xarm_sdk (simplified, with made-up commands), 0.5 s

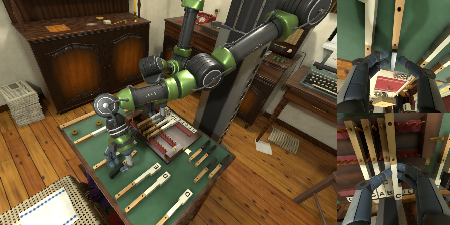R 443 -59 839, 3 -10 -99, 0 -100 10, 6, tips 0 -11 144, 12 13 146, -12 13 146. L 703 36 811, 20 4 -98, -22 98 0, 20, tips 0 19 145, 12 -18 147, -12 -18 146. Base. Camera 869 364 1397, -58 -47 -66, -70 71 11
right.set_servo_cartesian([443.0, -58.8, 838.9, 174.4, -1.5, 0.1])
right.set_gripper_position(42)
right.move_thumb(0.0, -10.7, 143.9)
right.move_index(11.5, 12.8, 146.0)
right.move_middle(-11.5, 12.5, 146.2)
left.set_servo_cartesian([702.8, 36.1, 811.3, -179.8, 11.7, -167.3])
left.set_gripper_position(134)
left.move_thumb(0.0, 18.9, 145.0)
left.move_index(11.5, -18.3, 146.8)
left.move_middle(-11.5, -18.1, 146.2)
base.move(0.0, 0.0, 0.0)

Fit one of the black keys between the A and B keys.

right.set_servo_cartesian([443.8, -59.1, 838.3, 174.4, -1.5, 0.0])
right.set_gripper_position(0)
right.move_thumb(0.0, -8.3, 142.4)
right.move_index(11.5, 9.8, 144.5)
right.move_middle(-11.5, 9.5, 144.7)
left.set_servo_cartesian([702.7, 36.2, 809.9, -179.8, 11.7, -167.3])
left.set_gripper_position(76)
left.move_thumb(0.0, 15.4, 146.0)
left.move_index(11.5, -13.2, 146.8)
left.move_middle(-11.5, -13.4, 146.8)
